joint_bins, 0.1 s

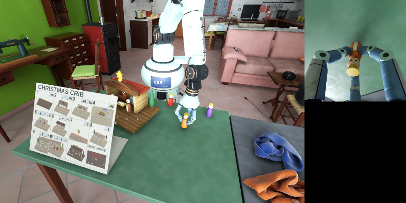R joints -22 43 108 -18 24 -58, 451 158 54, 6 -8 -99, -11 99 -9, 22, tips 0 -18 146, 16 9 146, -18 10 146. Torso joints 311. Base. Camera 1088 76 559, -84 -11 -54, -14 99 0

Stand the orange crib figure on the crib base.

132 122 129 135 132 150 14 128 128 128 128 128 128 128 128 128 128 128 128 128
